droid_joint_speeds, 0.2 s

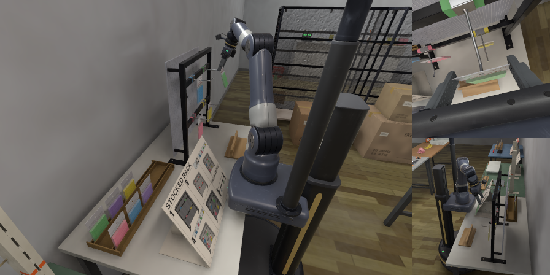R joints 65 37 39 19 96 116, 364 -475 475, 34 2 -94, 4 -100 0, 81. Torso joints 510. Base. Camera 87 706 749, 25 -81 -53, -95 -30 1

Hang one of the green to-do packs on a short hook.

[-0.01, -0.02, 0.16, 0.08, -0.20, -0.04, 0.30, 0.000, 0.000, 0.000, 0.00]
